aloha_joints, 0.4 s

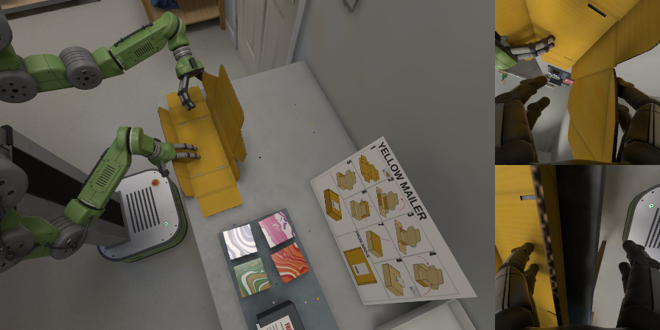R joints -37 -36 36 106 21 -107 -111, 364 -50 -11, 37 1 -93, -93 -1 -37, 126, tips 18 -71 147, 18 74 147, -18 74 146, -18 -71 147. L joints 13 -17 75 40 102 -123 -114, 513 78 132, 10 -84 -53, 91 29 -29, 93, tips 19 57 146, 18 -52 147, -18 -52 147, -18 56 147. Torso joints 692. Base. Camera 447 -481 885, 16 34 -93, 93 -36 3
[0.219, -0.303, 1.312, 0.704, 1.772, -2.149, -1.985, 0.74, 0.019, 0.057, 0.146, 0.018, -0.052, 0.147, -0.018, -0.052, 0.147, -0.018, 0.056, 0.147, -0.649, -0.634, 0.631, 1.849, 0.372, -1.860, -1.944, 1.00, 0.018, -0.071, 0.147, 0.018, 0.074, 0.147, -0.018, 0.074, 0.146, -0.018, -0.071, 0.147, 0.692, 0.000, 0.000, 0.000]

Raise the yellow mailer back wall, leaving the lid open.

[0.227, -0.171, 1.309, 0.477, 2.071, -2.605, -2.080, 0.86, 0.018, 0.065, 0.146, 0.018, -0.060, 0.147, -0.018, -0.060, 0.147, -0.018, 0.070, 0.145, -0.637, -0.624, 0.635, 1.829, 0.403, -1.882, -1.953, 0.99, 0.017, -0.067, 0.149, 0.018, 0.074, 0.146, -0.018, 0.074, 0.147, -0.018, -0.065, 0.150, 0.691, 0.000, 0.000, 0.000]
